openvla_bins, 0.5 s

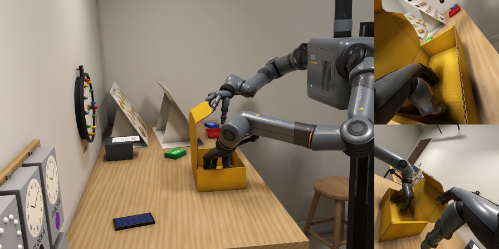R 115 -34 1632, -24 92 -29, -52 -38 -76, 96, tips 16 -13 122, 29 106 124, 6 107 125, -13 40 67. L 109 186 1413, 4 97 22, 56 16 -81, 53, tips 16 -13 123, 27 -83 124, 6 -83 124, -13 -41 65. Base. Camera 1331, -5 -97 -23

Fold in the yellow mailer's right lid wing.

121 139 139 100 170 79 255 128 128 128 128 128 128 128 128 128 128 128 128 128 128 128 128 128 128 146 128 128 128 128 128 128 128 128 128 128 128 128 128 128 128
